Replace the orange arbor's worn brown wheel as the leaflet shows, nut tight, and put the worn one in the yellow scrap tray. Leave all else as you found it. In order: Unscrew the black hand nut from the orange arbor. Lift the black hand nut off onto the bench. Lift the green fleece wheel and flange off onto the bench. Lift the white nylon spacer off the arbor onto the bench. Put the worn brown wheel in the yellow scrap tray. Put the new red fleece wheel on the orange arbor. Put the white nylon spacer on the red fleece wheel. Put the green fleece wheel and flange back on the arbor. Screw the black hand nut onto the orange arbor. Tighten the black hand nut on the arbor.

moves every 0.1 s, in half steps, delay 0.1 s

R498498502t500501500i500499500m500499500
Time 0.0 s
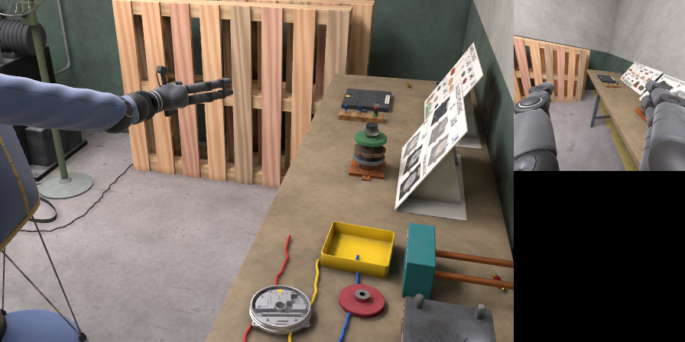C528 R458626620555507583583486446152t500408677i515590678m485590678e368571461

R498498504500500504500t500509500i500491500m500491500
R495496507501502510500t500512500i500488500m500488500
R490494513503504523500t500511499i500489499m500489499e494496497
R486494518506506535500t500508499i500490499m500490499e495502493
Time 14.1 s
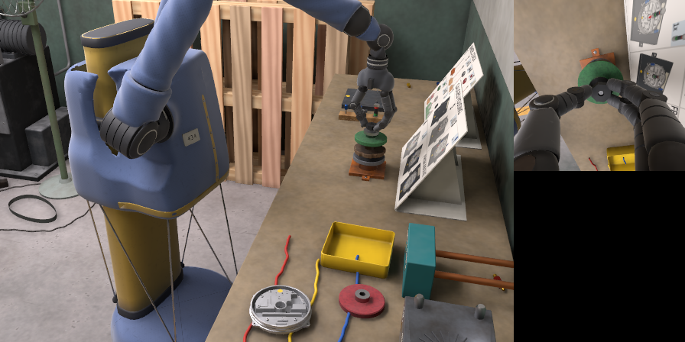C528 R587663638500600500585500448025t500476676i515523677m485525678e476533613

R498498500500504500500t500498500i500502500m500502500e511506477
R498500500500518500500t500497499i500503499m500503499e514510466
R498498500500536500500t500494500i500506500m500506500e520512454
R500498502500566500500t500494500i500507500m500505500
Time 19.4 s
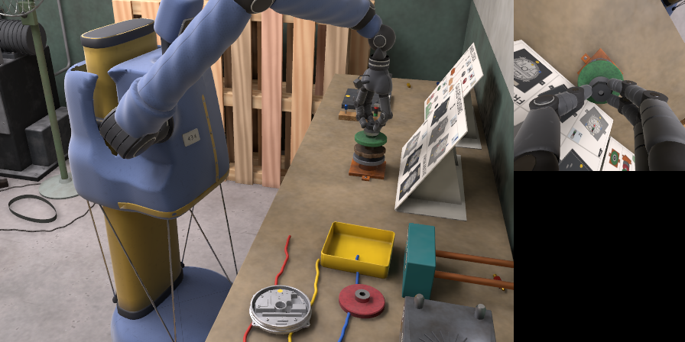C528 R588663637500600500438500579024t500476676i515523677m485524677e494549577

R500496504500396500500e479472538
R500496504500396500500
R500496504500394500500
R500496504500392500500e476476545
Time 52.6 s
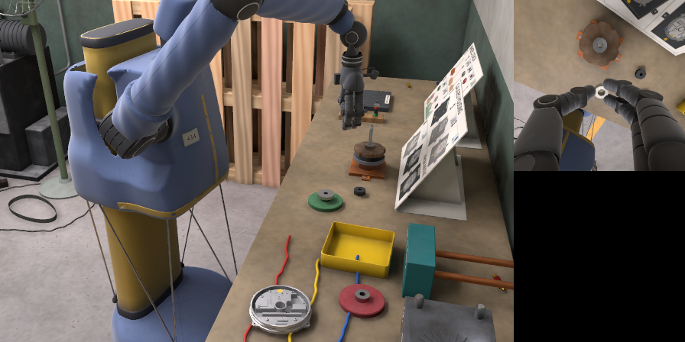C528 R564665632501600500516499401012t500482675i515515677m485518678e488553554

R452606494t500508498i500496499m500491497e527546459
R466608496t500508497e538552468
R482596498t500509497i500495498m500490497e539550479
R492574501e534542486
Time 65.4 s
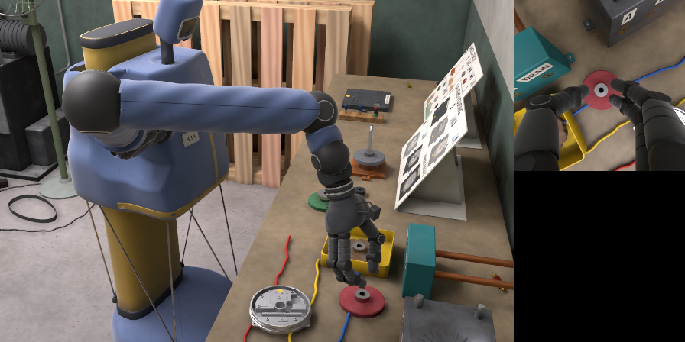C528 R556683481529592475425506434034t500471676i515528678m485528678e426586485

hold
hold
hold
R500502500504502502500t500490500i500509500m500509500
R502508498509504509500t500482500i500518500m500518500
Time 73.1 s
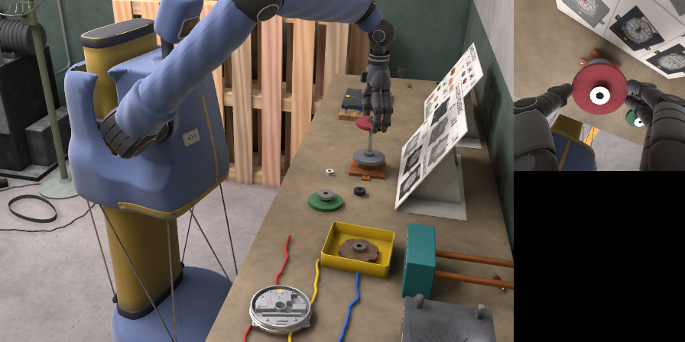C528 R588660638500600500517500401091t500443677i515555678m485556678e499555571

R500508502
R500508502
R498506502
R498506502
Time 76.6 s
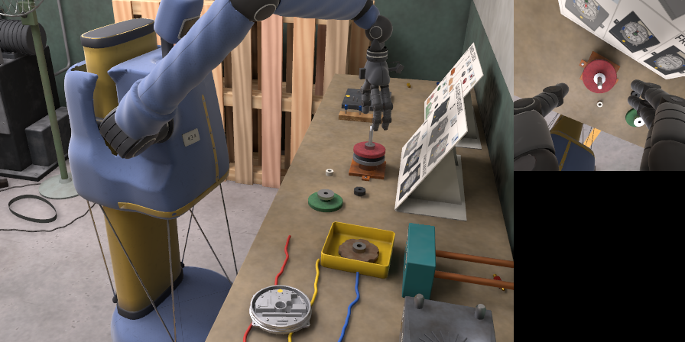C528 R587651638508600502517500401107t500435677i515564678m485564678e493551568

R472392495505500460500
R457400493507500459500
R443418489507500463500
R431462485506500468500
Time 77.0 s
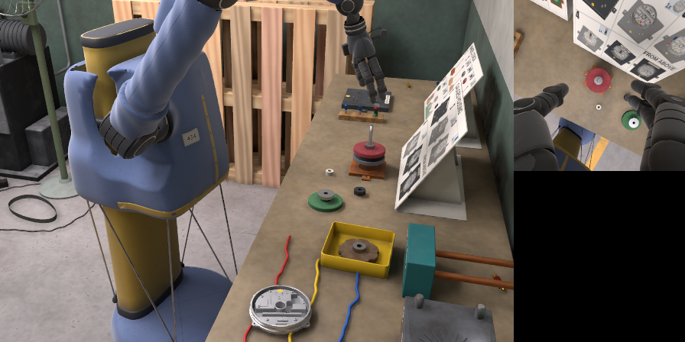C528 R579630636537593506517500401107t500435677i515564678m485564678e472543551

R425508485505500474500
R431554487504500486500e462520433
R439584488e488524454
R451600492e511530463
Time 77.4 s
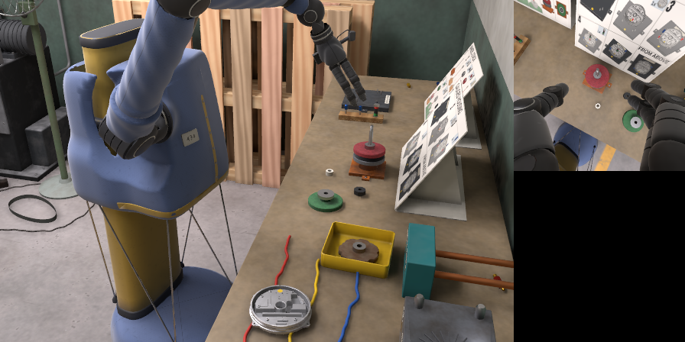C528 R564640632548587508516500401107t500435677i515564678m485564678e462546537

R461606493e526534469
R470610496500500500500e539538477
R478608497500502500500e546540484
R484606500499502506500e555540493
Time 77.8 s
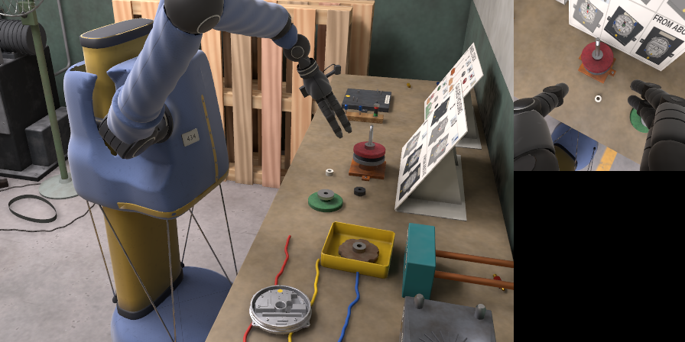C528 R557664630548587508515500401107t500435677i515564678m485564678e470554533

R490602501499500512500e561542499
R496580501498500516500e554536505
R498558502498500518500e543528507
R498536504498500514500
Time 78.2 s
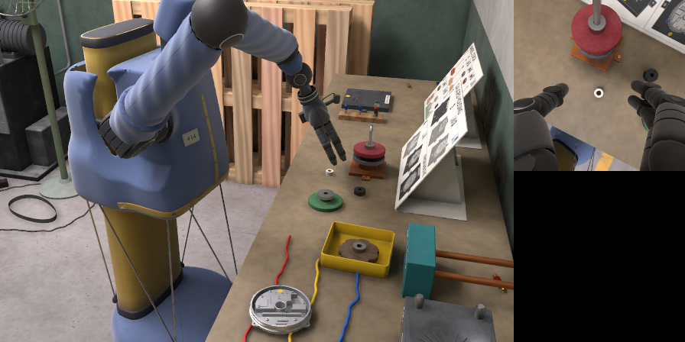C528 R556683630538592506515501401107t500435677i515564678m485564678e482561534

R498522502497500508500
R498510502498500504500
R500500504500500502500
hold
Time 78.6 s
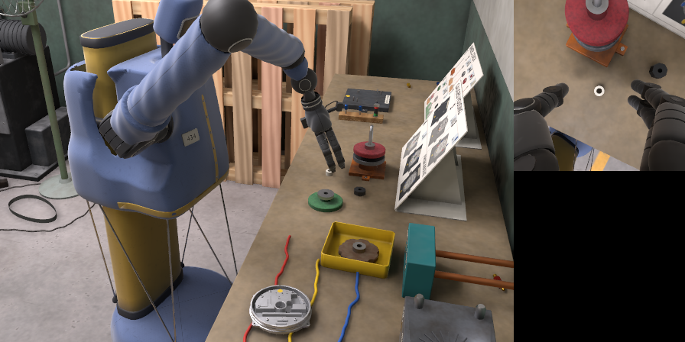C528 R556686630535594506515500401107t500435677i515564678m485564678e485562535

R500498502
hold
hold
R500502504499500508500t500512500i500492500m500492500
R501508504496500516500t500516500i500489500m500489500
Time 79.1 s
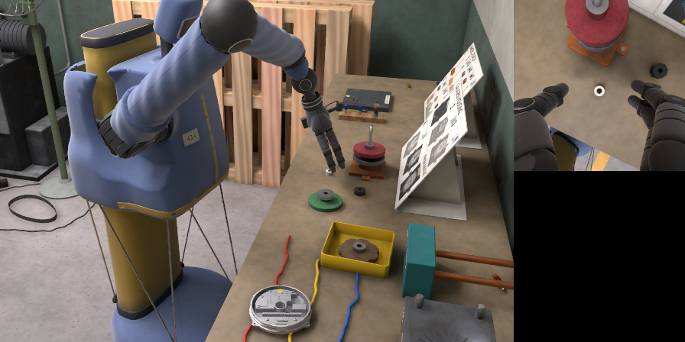C528 R555687630532594505515501401103t500437677i515563678m485563678e485562536

R503514504495500528500t500512500i500489500m500488500
R503520504494500535500t500504500i500488500m500488500
R503522504493500537500t500501500i500488500m500488500
R504522502494500533500t500502500i500488500m500488500
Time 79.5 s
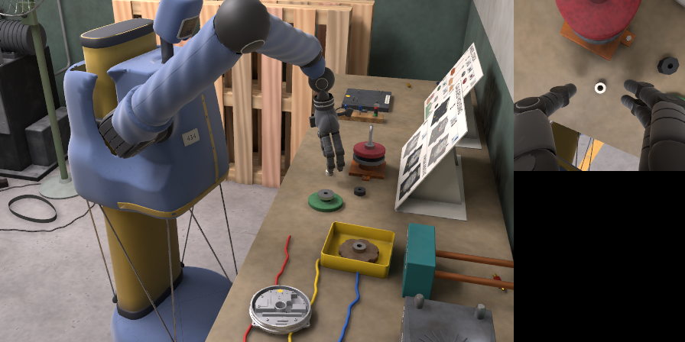C528 R556691630509600501515500401076t500448677i515547678m485547678e494565543

R502526502498500520500t500510500i500488500m500488500
R498530502t500512500i500488500m500488500
R498524502t500512500i500488500m500488500
R500514502t500512500i500488500m500488500e505504505
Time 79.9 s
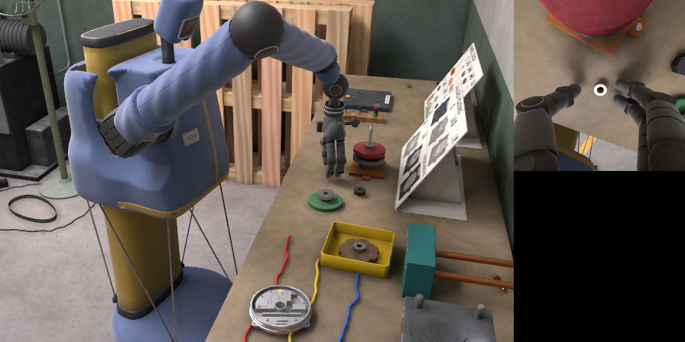C528 R556697630500600501515501401050t500460677i515533678m485533678e500569545

R500506504t500513500i500494500m500494500e501500504
R498502504t500504500i500499500m500499500e502504498
Rt500505499i500494499m500494499e504506497
Rt500511496i500488497m500489497
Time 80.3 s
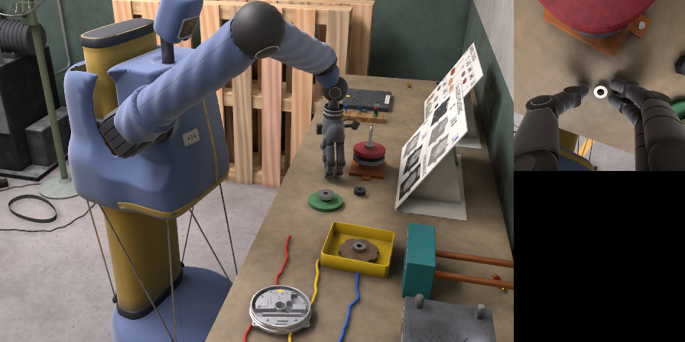C528 R556698630500600500515500401034t500470677i515526678m485526678e500569546

Rt500518493i500483495m500484495
Rt500516494
Rt500493503i500505502m500505502
Rt500496503i500504502m500502501
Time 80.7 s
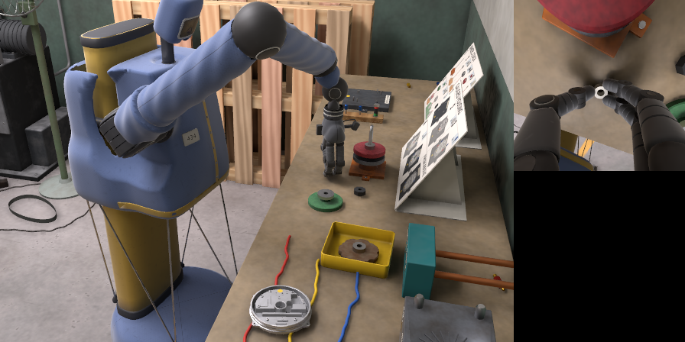C528 R556699630500600500515500401014t500480673i515516676m485517676e500569546

Rt500501501i500500501m500498500
Rt500509497i500494498m500494498
R500496502i500493498m500493498
R500488502t500507498m500494499
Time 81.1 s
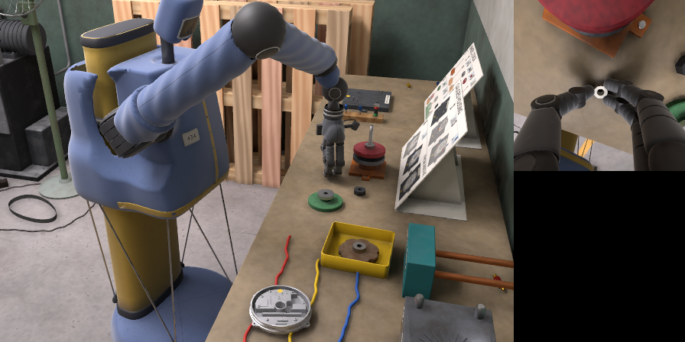C528 R556699630500600500515500401013t500481674i515516676m485517676e500569546

R500474504m500493499
R501450504
R503426504i500495499m500492497
R513404506t500507498
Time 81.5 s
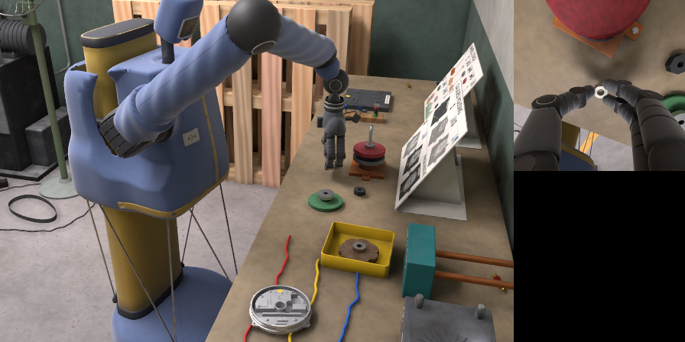C528 R556688630500600500515500401012t500481675i515515676m485516677e495564546

R525386509e460448527
R539384513m500493498e466446544
R550388516498498500500
R568400519
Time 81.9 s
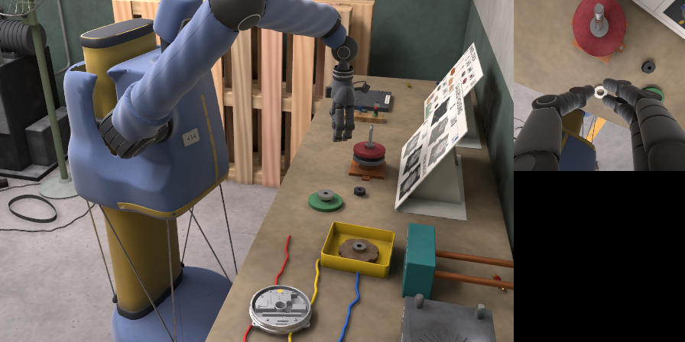C528 R564663633500600500516500401012t500481675i515515677m485516677e487552555

R582414522
R588446525
R584478524
R560512518
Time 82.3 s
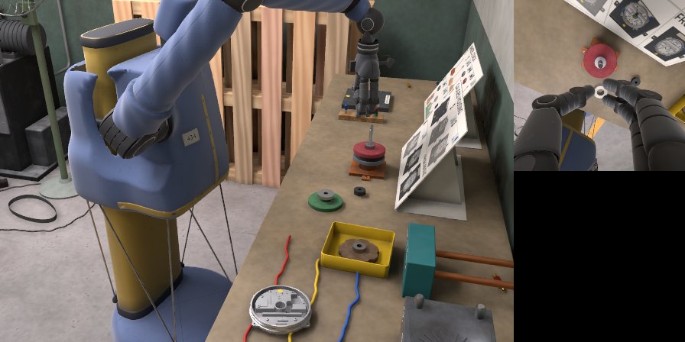C528 R583650637500600500516500401012t500481675i515515677m485516677e492549571

R533534510
R514532504500498498500
R502520502t500508497m500492497
R498510504
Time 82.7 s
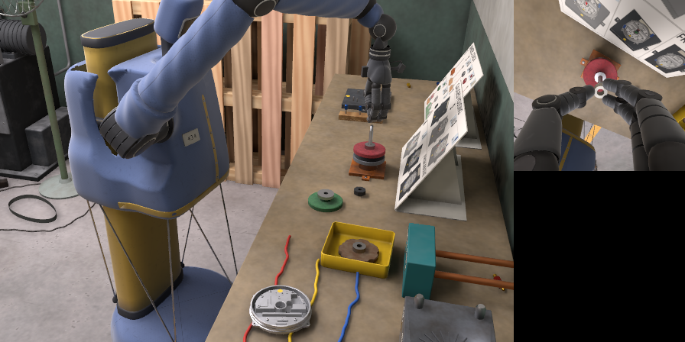C528 R588657638500600500517500401012t500481675i515515677m485516677e497553573

hold
hold
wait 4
R498500502
hold
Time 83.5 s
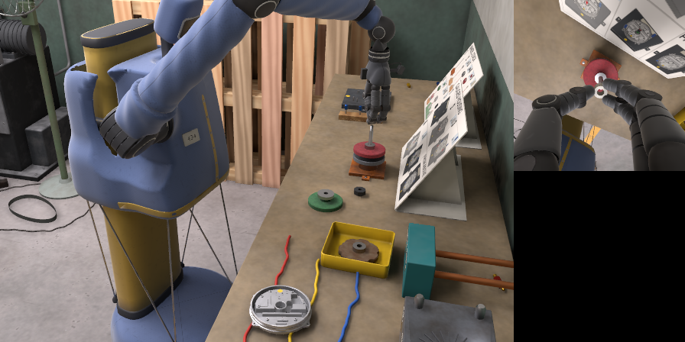C528 R587657638500600500517500401012t500481675i515515677m485516677e497553572

hold
hold
R500500502
R500504502
R500508502
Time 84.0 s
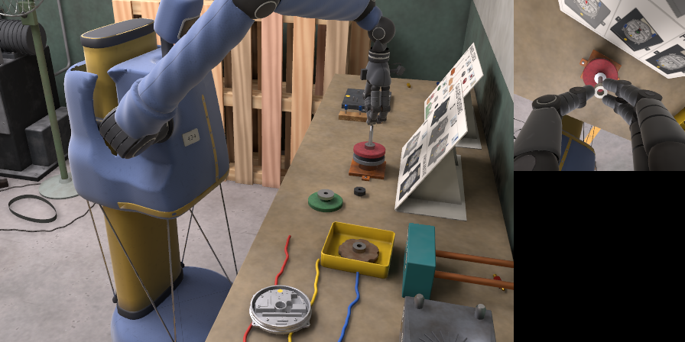C528 R588658638500600500517500401012t500481675i515515677m485516677e497553572

R498508502
R498508502
R500508502
R500510502
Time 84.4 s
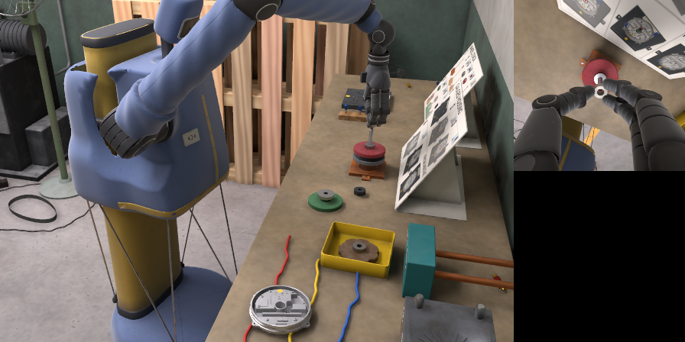C528 R587660638500600500517500401012t500481675i515515677m485516677e498554571

R500510504
R500508504
R498508502
R498508502i500495499m500491497
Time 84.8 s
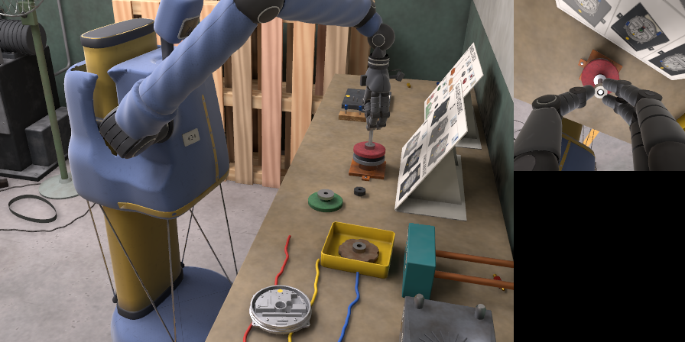C528 R587663638500600500517500401012t500481675i515515677m485516677e499556571

R500508504
R500508504
R500508502
R500508502
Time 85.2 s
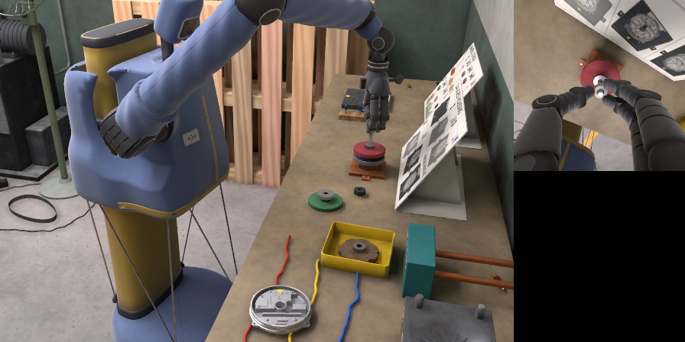C528 R588665638500600500517500401012t500481675i515514677m485516677e500557570

R498508504
R498508504
R500510502
R500510502
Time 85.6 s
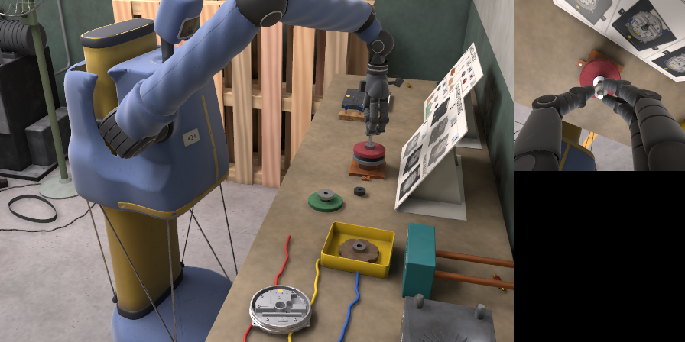C528 R588668638500600500517500401012t500481675i515514677m485516677e501558569

R500508504
R498508504
R498508504
R500508502
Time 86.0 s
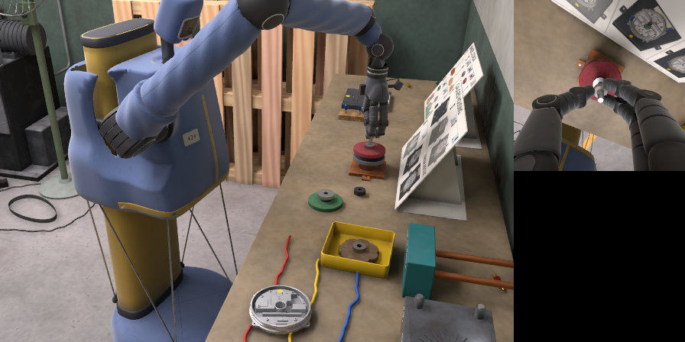C528 R587670638500600500517500401012t500481675i515514677m485516677e502559569

R500508502
R500508502
R500508504
R500508504
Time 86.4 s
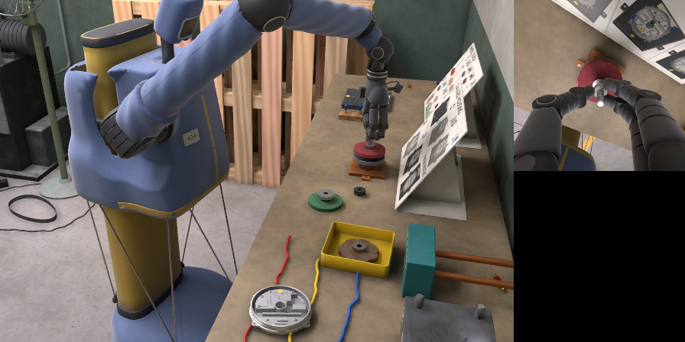C528 R588672638500600500517500401012t500481675i515514677m485516677e503560568

R500508502
R498510502
R498510504
R500508504
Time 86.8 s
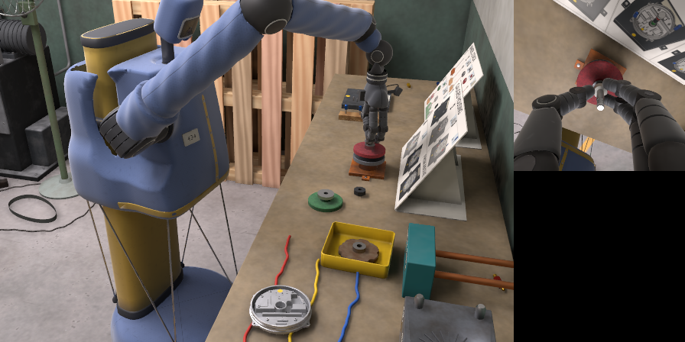C528 R587675638500600500517500401012t500481675i515514677m485516677e504561568

R500508504
hold
hold
R500500502
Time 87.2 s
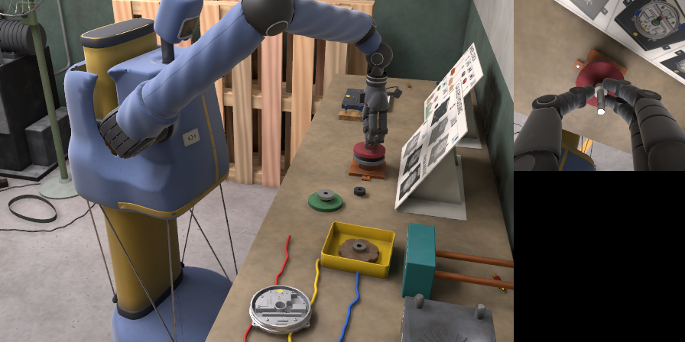C528 R587676638500600500517500401012t500481675i515514677m485516677e504562568

hold
hold
Rt500504499i500498499m500495498
R500498502t500499500i500499500m500499500
R500496502t500499500i500502500m500502500
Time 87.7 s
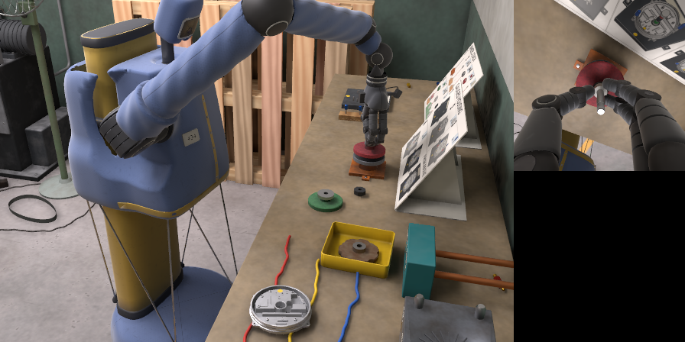C528 R588676638500600500517500401013t500480675i515514677m485516677e504562568

R498494504t500498500i500503500m500503500
R498486504t500497500i500504500m500504500
R500472502t500492500i500512500m500510500
R500450502t500483501i500520501m500518501
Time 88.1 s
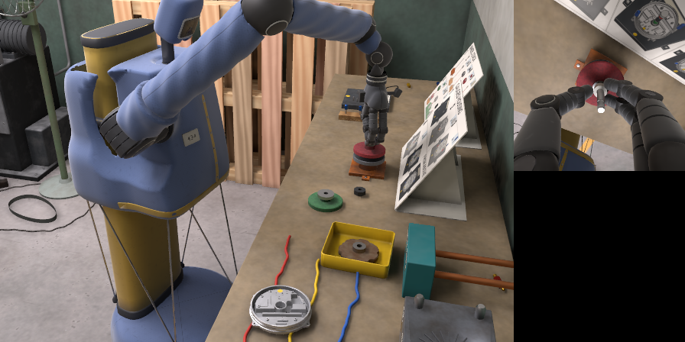C528 R587674638500600500517500401020t500477676i515518677m485519677e503560568

R498430504t500477501i500525501m500524501
R498420502t500473500i500527500m500527500
R496424498498502498500t500472500i500527500m500528500
R482446480499504488500t500475500i500526500m500526500
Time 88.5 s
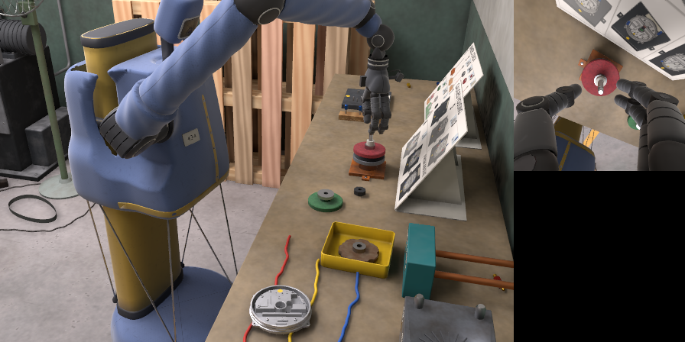C528 R587659638501600500517500401076t500449677i515547678m485547678e497553571

R465468459501506476500t500486500i500517500e433476423
R447486439502510470500e414476401
R438498430502510466500e409488386
R435510423502510464500e408502378
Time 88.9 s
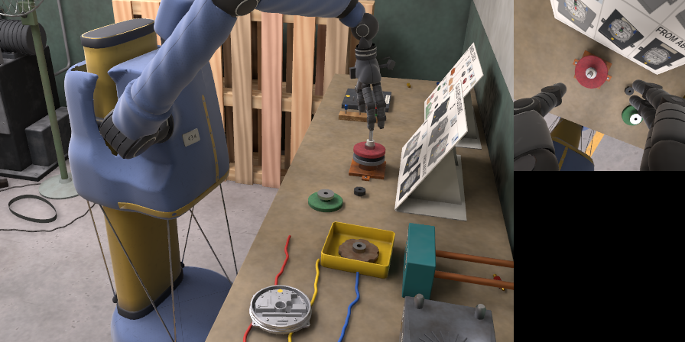C528 R579653627520598500510498401115t500431677i515568678m485568678e478548550

R433522419501512462500e408514384
R431530419500512466500e412520396
R431536419499512478500e426522412
R435544419499514488500e441526424
